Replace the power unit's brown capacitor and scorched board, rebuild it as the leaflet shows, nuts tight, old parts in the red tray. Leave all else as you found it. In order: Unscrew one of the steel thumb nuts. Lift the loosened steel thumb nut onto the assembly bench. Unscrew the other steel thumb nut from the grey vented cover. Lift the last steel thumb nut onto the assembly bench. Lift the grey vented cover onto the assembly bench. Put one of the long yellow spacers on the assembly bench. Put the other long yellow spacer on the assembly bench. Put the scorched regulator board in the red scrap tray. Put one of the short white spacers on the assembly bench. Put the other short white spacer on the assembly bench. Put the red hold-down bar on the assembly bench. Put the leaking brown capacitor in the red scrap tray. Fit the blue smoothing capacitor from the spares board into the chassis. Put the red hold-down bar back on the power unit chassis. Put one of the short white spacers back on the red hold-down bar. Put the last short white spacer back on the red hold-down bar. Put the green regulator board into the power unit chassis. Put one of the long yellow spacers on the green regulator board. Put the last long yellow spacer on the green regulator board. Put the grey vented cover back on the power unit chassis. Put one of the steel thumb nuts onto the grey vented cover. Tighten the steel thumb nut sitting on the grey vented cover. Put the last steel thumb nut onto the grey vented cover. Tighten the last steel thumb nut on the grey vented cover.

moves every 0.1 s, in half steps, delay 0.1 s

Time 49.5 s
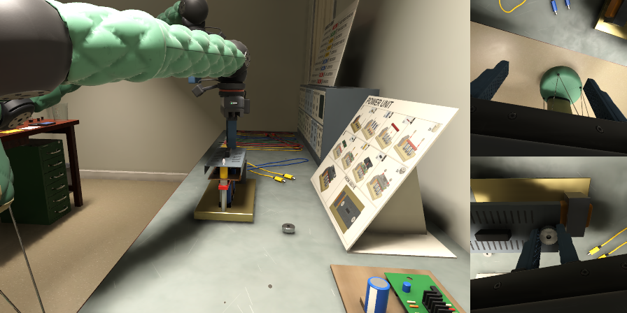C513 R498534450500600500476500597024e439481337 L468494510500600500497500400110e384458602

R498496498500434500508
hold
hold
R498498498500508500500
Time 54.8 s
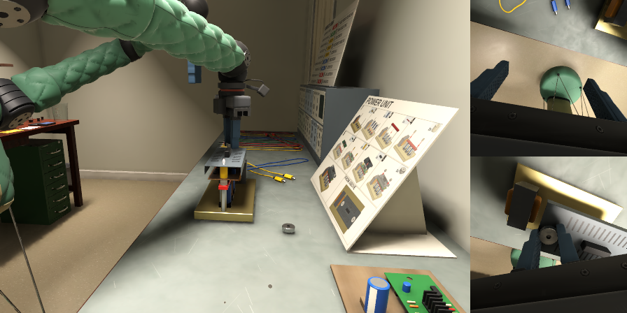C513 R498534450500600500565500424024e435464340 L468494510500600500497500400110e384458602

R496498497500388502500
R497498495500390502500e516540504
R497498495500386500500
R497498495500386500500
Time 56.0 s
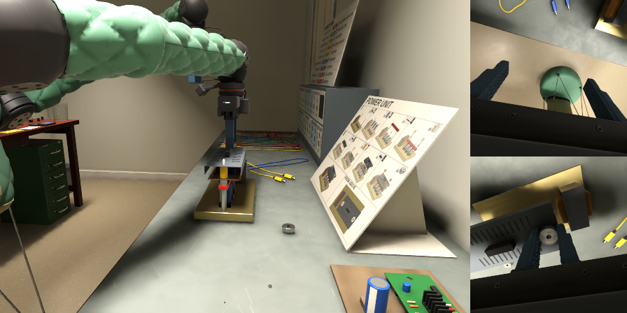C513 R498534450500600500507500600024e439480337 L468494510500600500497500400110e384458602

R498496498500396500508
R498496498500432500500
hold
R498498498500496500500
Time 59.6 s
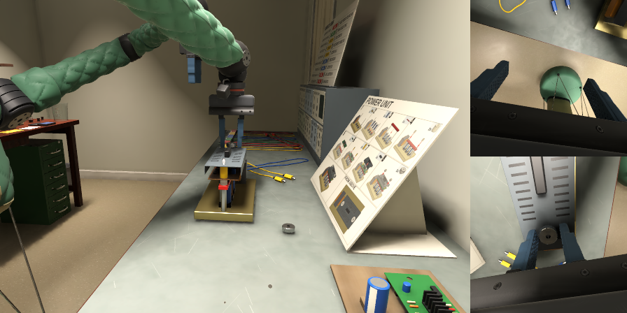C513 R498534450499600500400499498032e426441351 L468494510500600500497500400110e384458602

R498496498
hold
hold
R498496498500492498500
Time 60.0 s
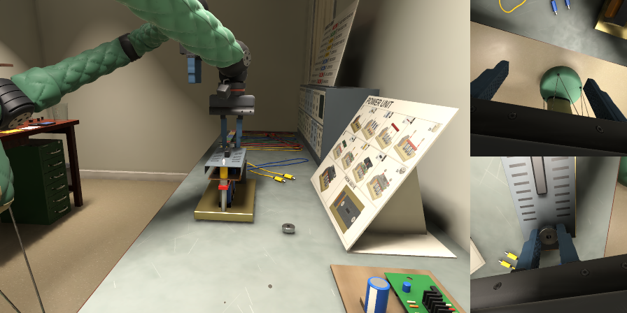C513 R498534450499600500400499499024e426441352 L468494510500600500497500400110e384458602

R498496498500454498500
R496496497500412500500
R496496497502392500500e526552486
R496496497502388500500
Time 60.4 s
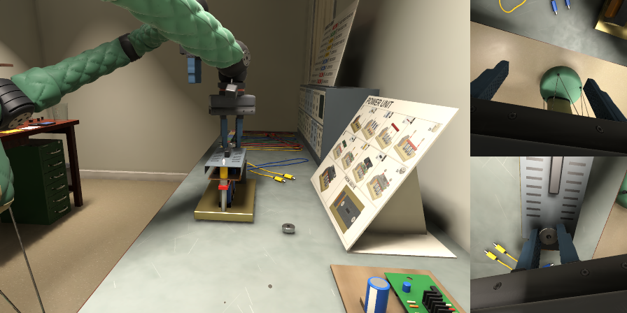C513 R498534450500600499406500467024e428445349 L468494510500600500497500400110e384458602

R496496497500388500500
R496496497500390500500
R496496497500388500500
R496496497500386502500e523550497
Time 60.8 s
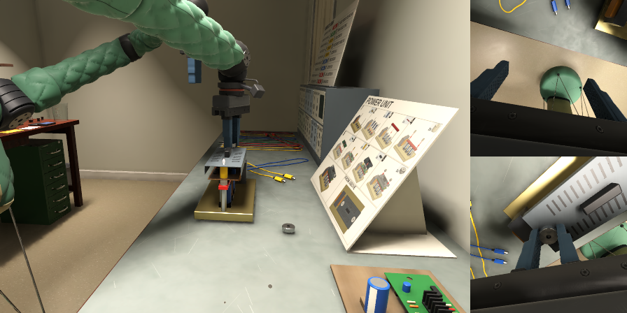C513 R498534450500600500459500409024e431453344 L468494510500600500497500400110e383458602

R496496497500388502500
R496496497502390500500
R496496497502386500500e518546499
R496496497500388500500
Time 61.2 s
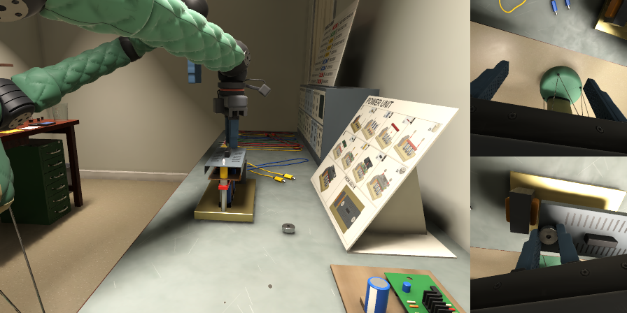C513 R498534450500600500539500408024e434461341 L468494510500600500497500400110e383458602

R496496497500390500500
R496496497500390502500
R497496495500390502500e515538506
R497496495500388500500
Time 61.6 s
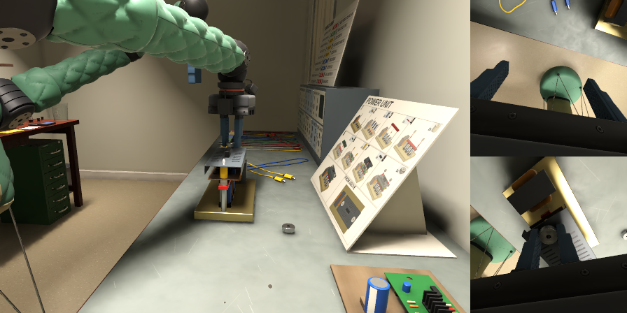C513 R498533450500600500597500476024e437469339 L468494510500600500497500400110e383458602

R496496497500388500500
R496496497500386500500
R498496498500388500500e513532510
R498496498500388502500
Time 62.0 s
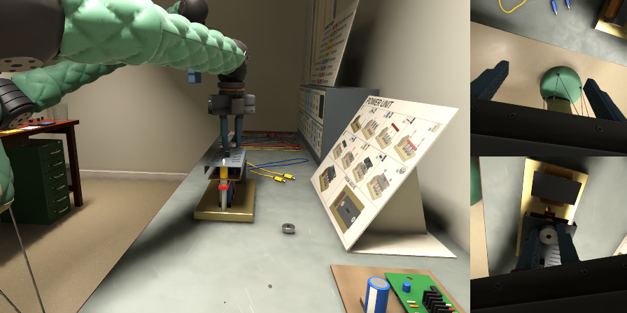C513 R498533450500600500589500545024e438474338 L468494510500600500497500400110e384458602

R499496496500388500500
R498496498500390500500e511532510
R499496496500390500500
R498496498500388500500
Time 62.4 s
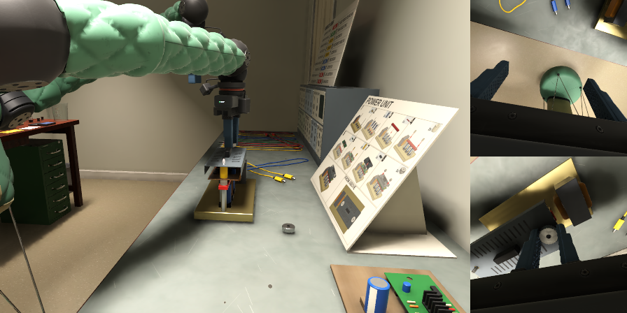C513 R498533450500600500528500596024e439479337 L468494510500600500497500400110e384458602

R498496498500388500500e508524511
R498496498500396500508
R498496498500434500500
R498496498500476500500
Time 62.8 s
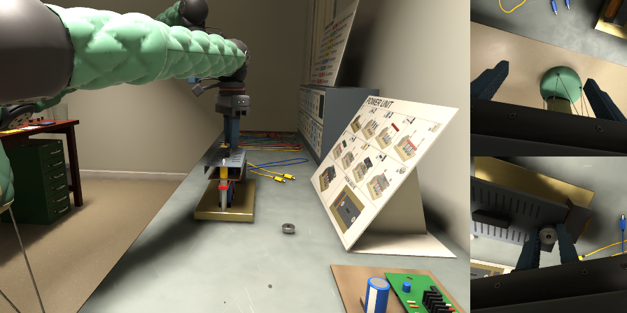C513 R498533450500600500450500587024e440483337 L468494510500600500497500400110e384458602

hold
R496498499500508500500
R496498499500546500500
R498498498500586500500
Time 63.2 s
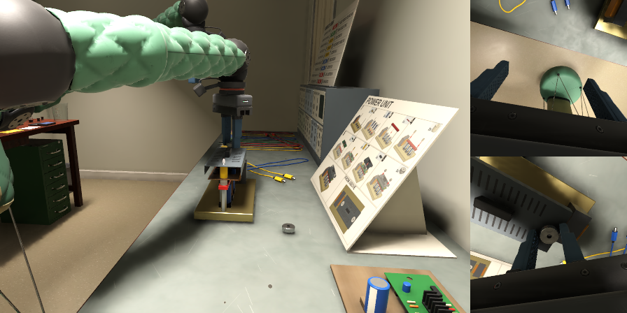C513 R498533450500600500446500584032e440483337 L468494510500600500497500400110e384458602

R498498498500606500500e500484512
R498498498500614500500
R496494499500612500500
R498496498500612500500
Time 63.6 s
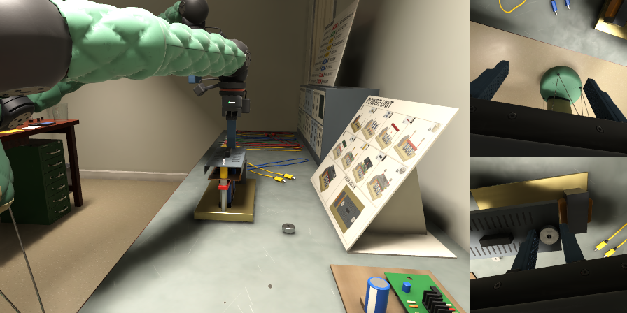C513 R498533450499600500520500598032e439479338 L468494510500600500497500400110e383458602

R498496498500612500500
R498498498500614500500e500484514
R498496500500612498500
R498494500500612498500
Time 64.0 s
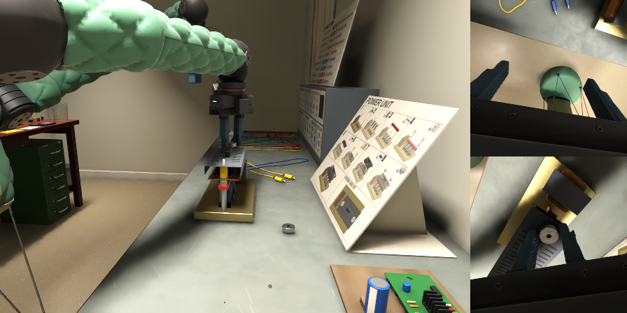C513 R498534450499600500579501561032e438475338 L468494510500600500497500400110e384458602

R496496497500612500500e500482516
R496498497500610500500
R498496498500612500500
R498496498500612500500e497480518
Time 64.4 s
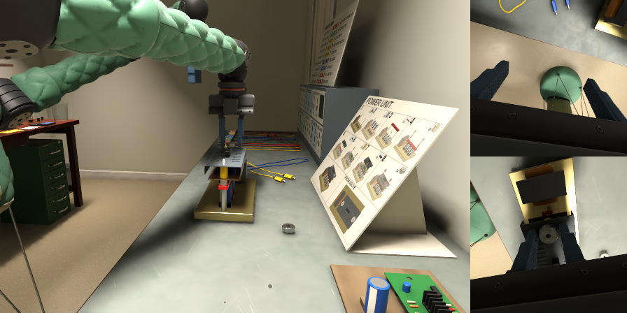C513 R498533450500600500597500474032e436468339 L468494510500600500497500400110e384458602

R498496498500614500500
R496496497500614500500
R498496498500612500500e497476522
R498496498500610500500
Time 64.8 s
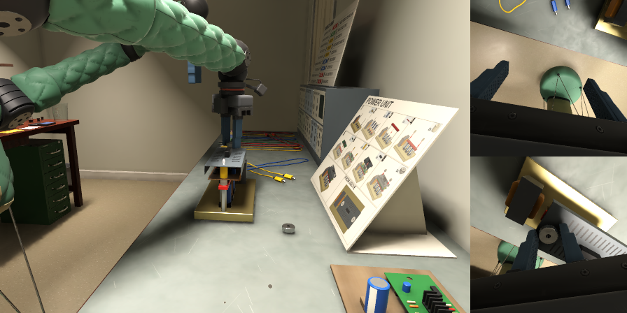C513 R498533450499600500555500417032e435463340 L468494510500600500497500400110e384458602

R498496500498612500500
R498498498498612500500
R498496500500614498500
R498496498500612498500e492470527
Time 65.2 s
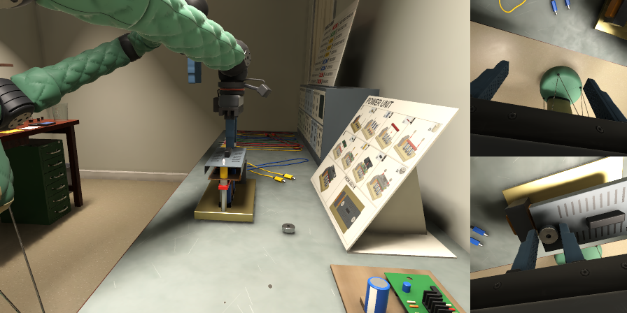C513 R498533450499600500477499403032e432456343 L468494510500600500497500400110e384458602

R496496497500612500500
R496496497500612500500
R498498498500610500500
R498496498500604500500e492470539
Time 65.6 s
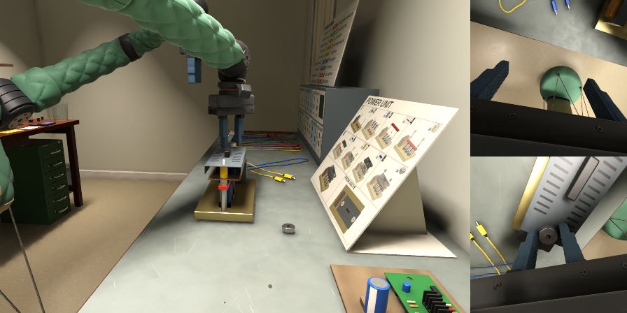C513 R498533450500600500413500450032e429447347 L468494510500600500497500400110e384458602

R498496498500568500500
hold
hold
hold
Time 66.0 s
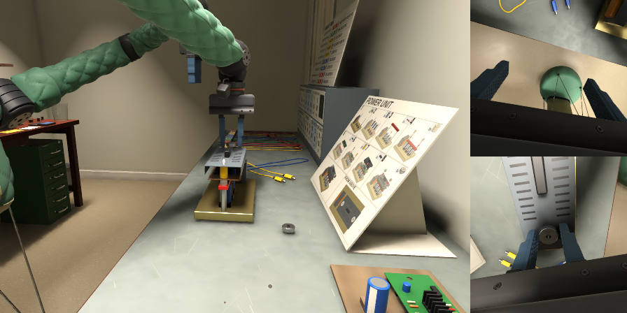C513 R498533450500600500400500498032e426441351 L468494510500600500497500400110e384458602

hold
R496498499500500500489
hold
hold
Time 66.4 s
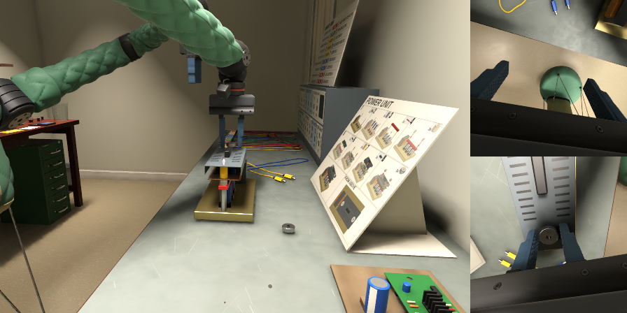C513 R498534450500600500400500498032e426441351 L468494510500600500497500400110e384458602

hold
R498496498500492500500
R498496498500454500500
R498496498500414500500
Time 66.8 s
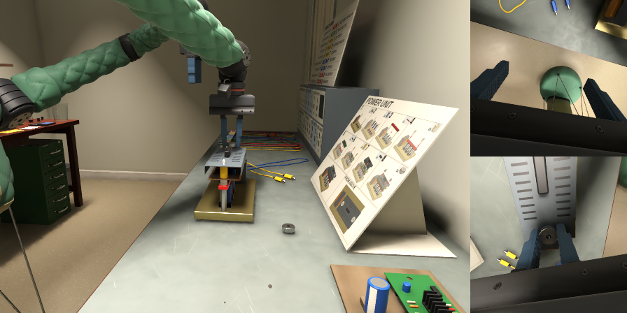C513 R498534450500600500400500492024e426441351 L468494510500600500497500400110e384458602

R498496498500394500500
R496496497502386500500
R496496497502388500500
R496496497500388500500e523550493
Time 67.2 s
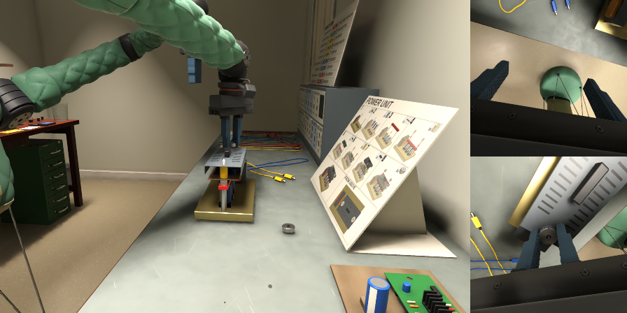C513 R498533450500600500434500425024e430450346 L468494510500600500497500400110e384458602

R496496499500388500500
R496496499502390500500
R496496497502388502500e520548499
R496496497500388502500
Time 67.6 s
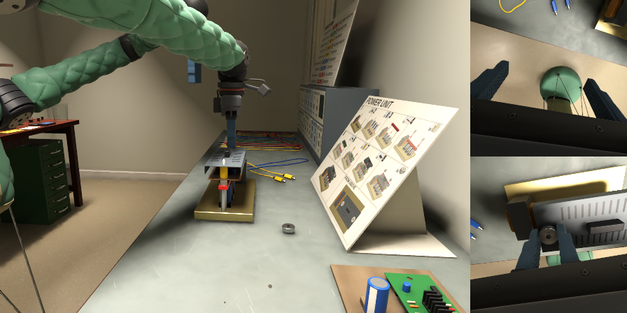C513 R498533450500600500509500400024e433458342 L468494510500600500497500400110e383458602

R496496497500388500500
R496496497500390500500
R496496497502390500500e516540502
R496496497502388500500
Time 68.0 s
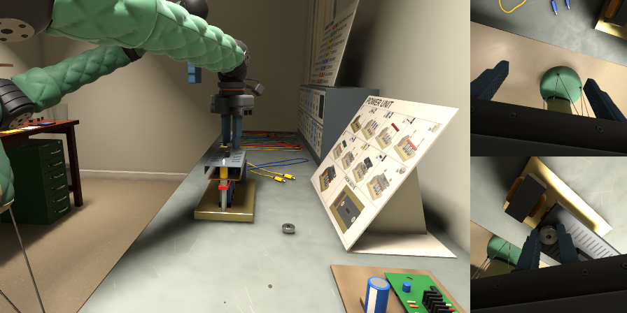C513 R498533450500600499579500439024e435465340 L468494510500600500497500400110e383458602

R496496497500386500500
R496496497500386500500
R496496497500388500500e513536506
R496496497500388500500
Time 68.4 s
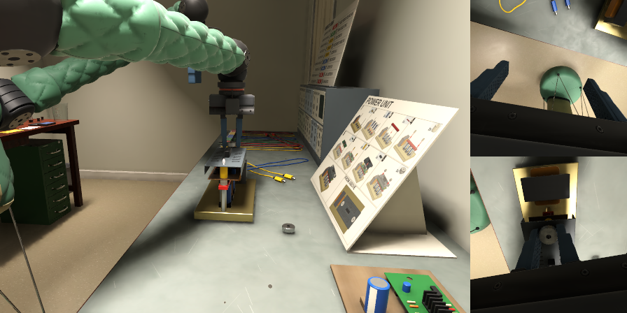C513 R498533450500600500599500517024e437472338 L468494510500600500497500400110e383458602

R498496498500388500500
R498496498500390500500e512530512
R498496498500388500500
R498496498500390500500
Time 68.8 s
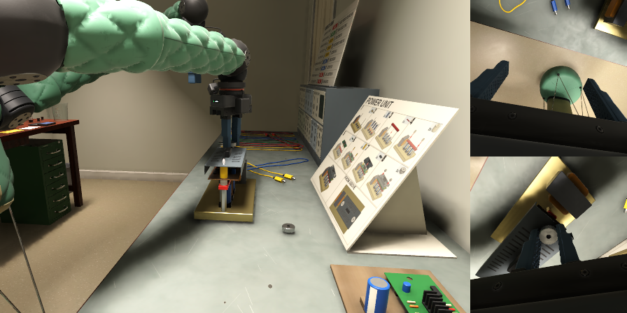C513 R498533450500600500556500583024e438477338 L468494510500600500497500400110e383458602

R498496498500388500500
R498496498500390500500e509526509
R498496498500388500500
R498496498500394500508
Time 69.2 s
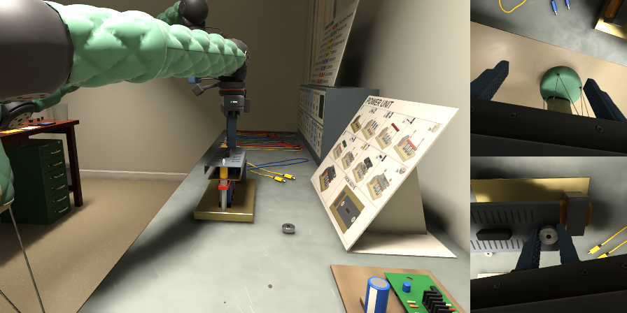C513 R498533450500600500467500594024e440483337 L468494510500600500497500400110e384458602

R498496498500434500500
R498496498500474500500
R496496497500496500500
R496498499500508500500
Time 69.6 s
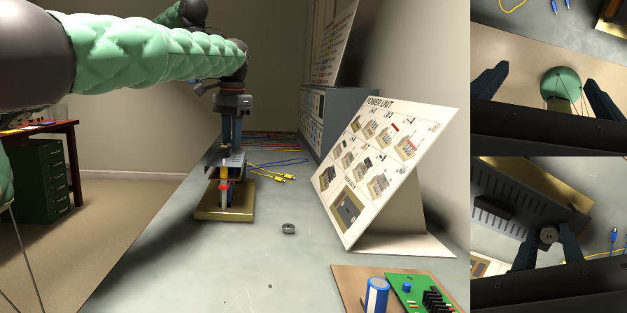C513 R498533450500600500441500581032e440484337 L468494510500600500497500400110e384458602

R498498500500546500500
R498496500500586500500e500488512
R498496498500606500500
R498496498500612500500
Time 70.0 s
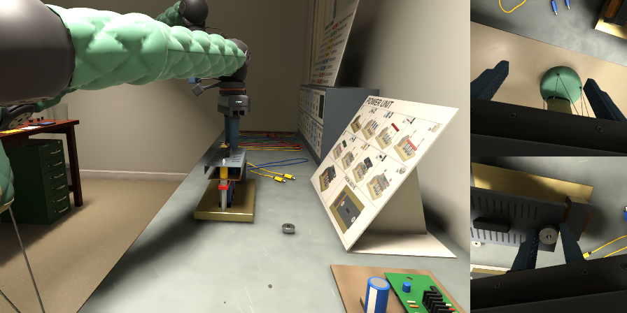C513 R498533450500600500489500599032e439481337 L468494510500600500497500400110e384458602

R496496497500614500500
R498496498500612500500e500484512
R498498498500612500500
R498496500500610500500
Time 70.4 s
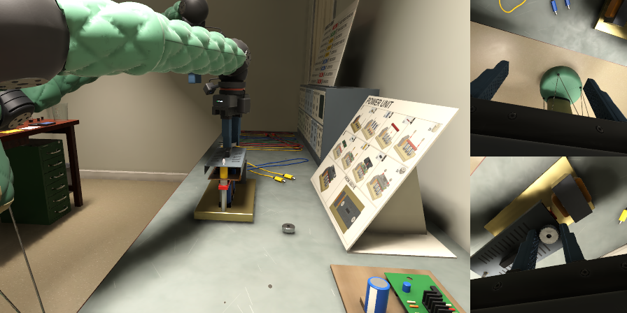C513 R498533450499600500558500582032e439478338 L468494510500600500497500400110e384458602

R496498499500610498500
R498496498500614498500e498480514
R498498498500612500500
R498494500500614500500
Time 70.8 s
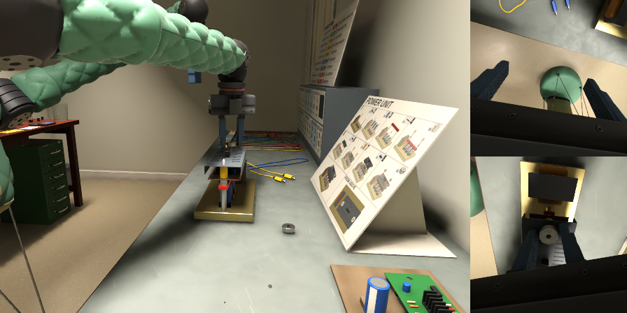C513 R498533450500600500599500514032e438473338 L468494510500600500497500400110e384458602

R496498497500610500500e499482518
R496496497500612500500
R498496498500612500500
R498496498500612500500e497478520
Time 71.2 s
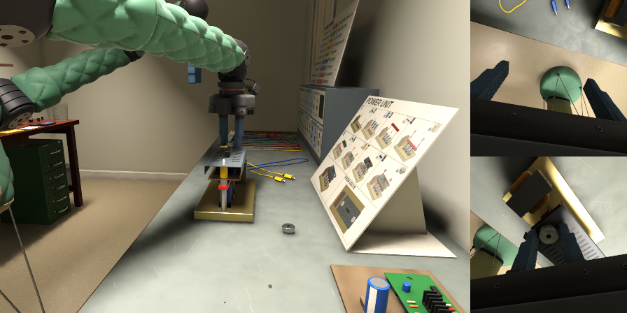C513 R498533450500600500572500430032e435466340 L468494510500600500497500400110e384458602

R498496498500612500500
R496496497500614500500
R498496498500612500500
R498496498498610500500e496472528
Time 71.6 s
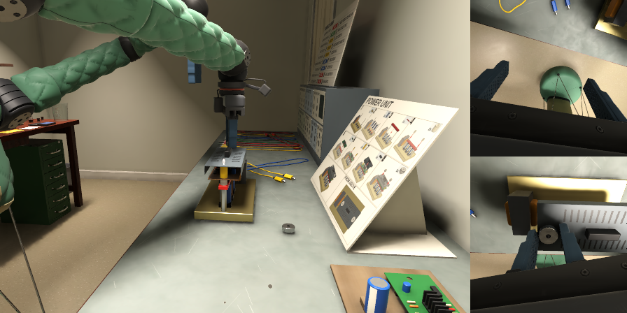C513 R498533450499600500498500400032e433459342 L468494510500600500497500400110e384458602

R498496498498612500500
R496496499500612498500
R498498498500612498500e492472529
R498496498500612500500
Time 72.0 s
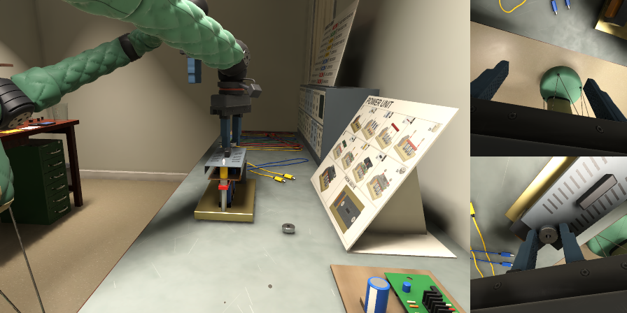C513 R498533450500600500432500427032e431452345 L468494510500600500497500400110e384458602

R498496500500612500500
R498496500500604500500
R498496498500568500500
R498496498500524500500
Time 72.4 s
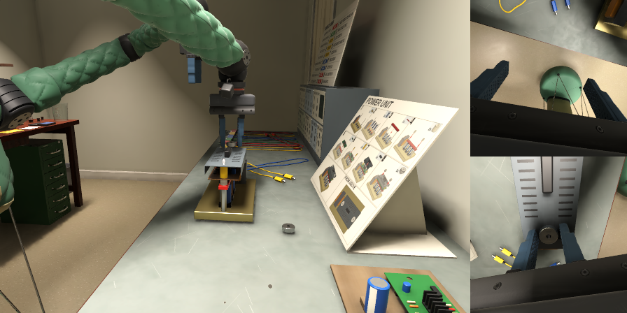C513 R498533450500600500400500496032e427443350 L468494510500600500497500400110e384458602

hold
hold
R496498497
R496498497500500500489
hold
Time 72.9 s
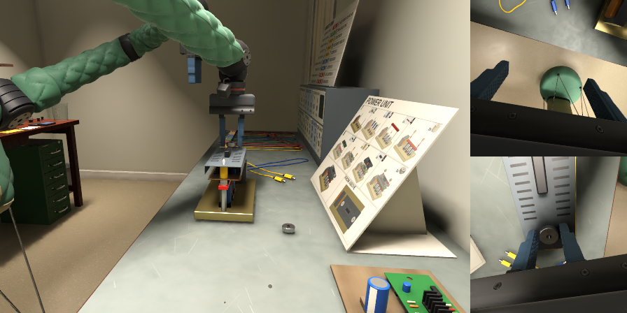C513 R498533450500600500400500498032e427443350 L468494510500600500497500400110e384458602

hold
hold
R498496498500492500500
R498496498500454500500
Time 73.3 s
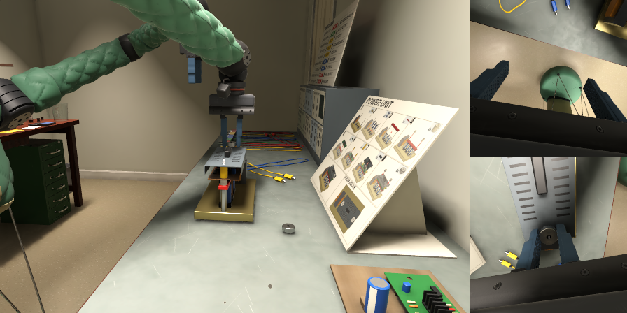C513 R498533450500600500400500498024e427443350 L468494510500600500497500400110e384458602

R498496498500412500500
R496496497502394500500e526550488
R496496497502390500500
R496496497502386500500
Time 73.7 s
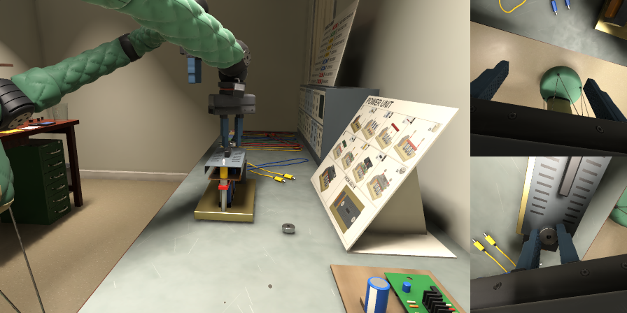C513 R498533450500600499414499449024e429448347 L468494510500600500497500400110e384458602

R496496497500388500500
R496496497500390500500e521548497
R496496497502390500500
R496496497502386500500
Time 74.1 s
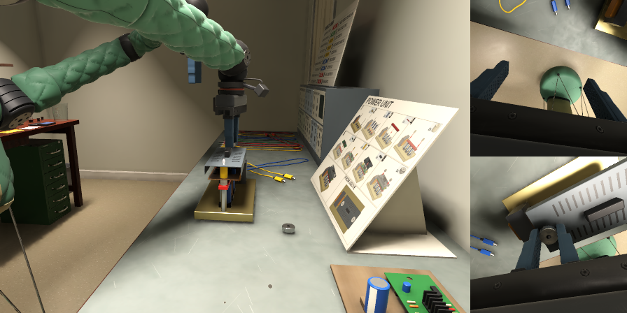C513 R498533450500600499478499402024e432456343 L468494510500600500497500400110e383458602

R496496497500388500500e520546501
R496496497500390500500
R496496497500388502500
R496496497500386502500e516540504
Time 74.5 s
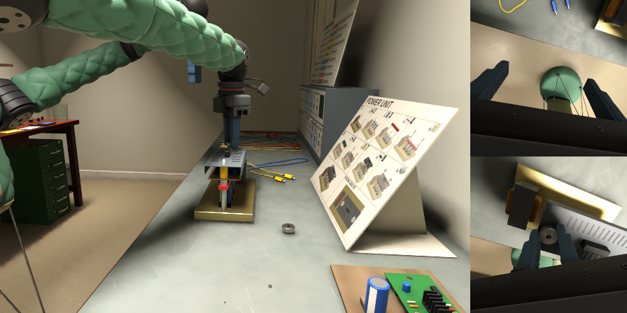C513 R498533450500600500565500424024e436466340 L468494510500600500497500400110e384458602

R497496495500388500500
R497496495500386500500
R497496495500388502500
R497496495500390502500e513534508
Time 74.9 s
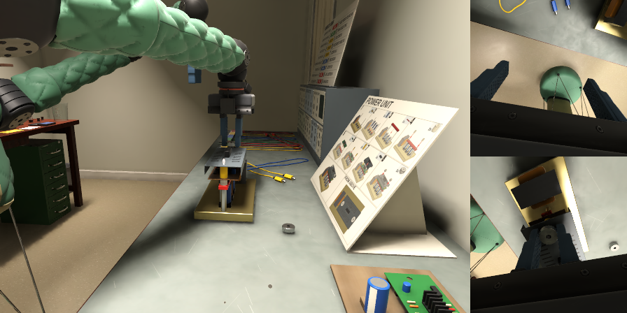C513 R498533450500600500600500497024e437472338 L468494510500600500497500400110e383458602

R496496497500390500500
R498496498500390500500
R499496496500386500500
R499494496500388500500e511528510
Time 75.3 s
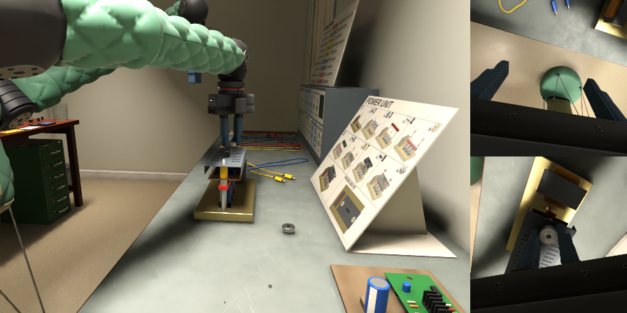C513 R498533450500600500578500562024e438476338 L468494510500600500497500400110e384458602

R499494496500388500500
R498494498500388500500
R498494498500388500500
R498496498500388500500e510526514
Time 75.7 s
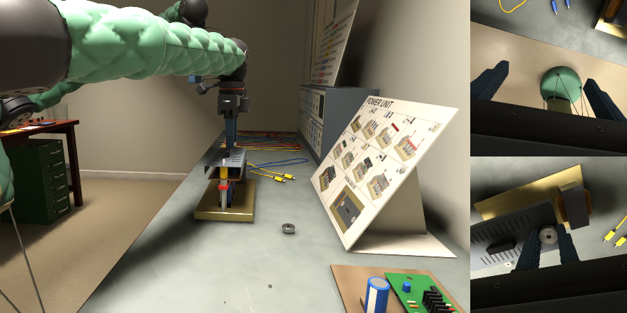C513 R498533450500600500498500600024e440482337 L468494510500600500497500400110e384458602

R498496498500394500500
R496496497500434500500
R496496497500476500500
R498496498
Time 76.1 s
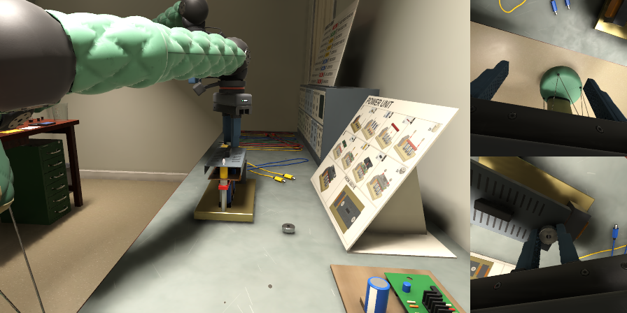C513 R498533450500600500443500582024e440484337 L468494510500600500497500400110e384458602

hold
R498494498500500500500
R498480498
R502462498500506500500
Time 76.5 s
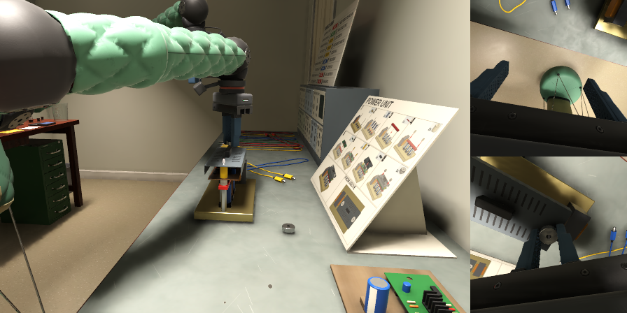C513 R498532450500600500441500581024e440484337 L468494510500600500497500400110e384458602

R520440503500540500500e502470531
R546430507500578500500e505460551
R575448513498600500500
R595480516498602500500
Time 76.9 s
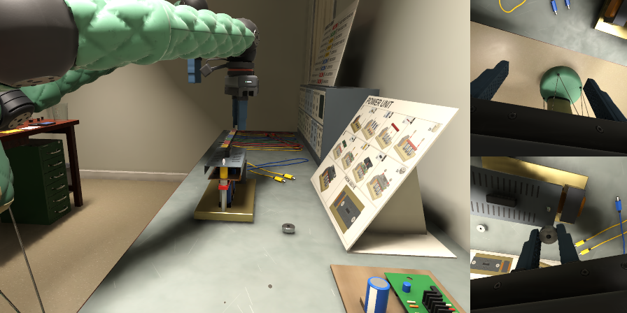C513 R505520451499600500475500597024e440477341 L468494510500600500497500400110e383458602

R603508517500602498500
R601526515500604498500
R581552510500602498500
R563576509500604498500
